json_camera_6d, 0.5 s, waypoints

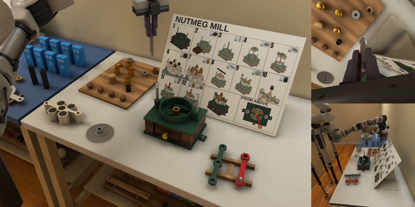R -15 -242 1047, 2 79 61, 94 -23 27, 10. Base. Camera 645, -1 -80 -60
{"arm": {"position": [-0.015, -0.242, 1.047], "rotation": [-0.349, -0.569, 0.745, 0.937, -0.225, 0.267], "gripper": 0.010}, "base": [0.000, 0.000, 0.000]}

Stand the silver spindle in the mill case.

{"arm": {"position": [0.019, -0.118, 0.905], "rotation": [-0.478, -0.518, 0.710, 0.878, -0.302, 0.370], "gripper": 0.000}, "base": [0.000, 0.000, 0.000]}
